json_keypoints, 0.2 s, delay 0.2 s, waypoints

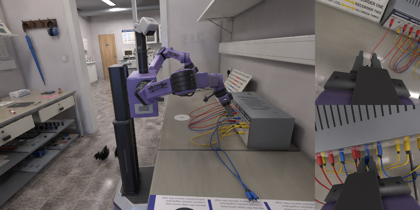R 532 -226 113, 42 -7 -90, -16 -99 0, 11. L 428 130 223, 43 1 -90, 0 -100 -1, 26. Base. Camera 126 -1136 486, 0 95 -31, 100 -2 -6
{"right": {"points": [481.4, -217.9, 221.2, 534.6, -210.6, 112.8, 529.7, -241.7, 112.8]}, "left": {"points": [376.6, 129.8, 331.4, 427.7, 107.4, 222.6, 427.6, 153.4, 222.9]}, "base": [0.0, 0.0, 0.000]}

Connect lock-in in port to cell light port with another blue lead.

{"right": {"points": [489.7, -220.4, 221.1, 541.6, -217.6, 112.5, 538.6, -237.9, 112.5]}, "left": {"points": [376.5, 129.7, 331.4, 427.6, 107.4, 222.7, 427.4, 153.5, 222.9]}}
